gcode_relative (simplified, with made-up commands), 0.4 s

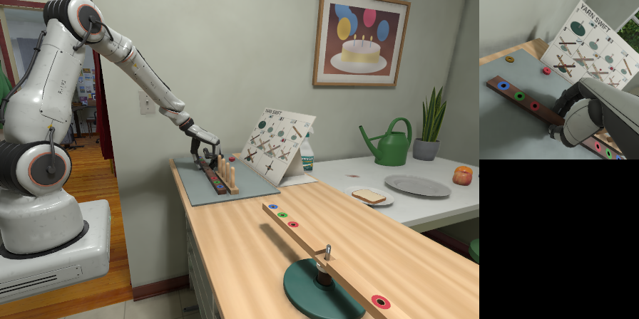R 572 342 33, 0 0 -100, 99 -12 0, 28, tips 21 39 177, 33 88 178, 9 89 178, -14 57 93, -30 55 84. Base. Camera 247 -666 367, 42 86 -28, 90 -43 1

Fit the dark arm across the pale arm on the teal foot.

G91 G1 X-0.3 Y-0.2 Z2.8 A0.0 B0.0 C0.0 S8.6
M100 (thumb) 3.5 31.7 -12.2
M100 (index) -2.6 -16.6 -5.7
M100 (middle) -1.0 -16.0 -6.1
M100 (ring) 0.2 -0.4 -6.3
M100 (little) 0.7 1.1 -6.4
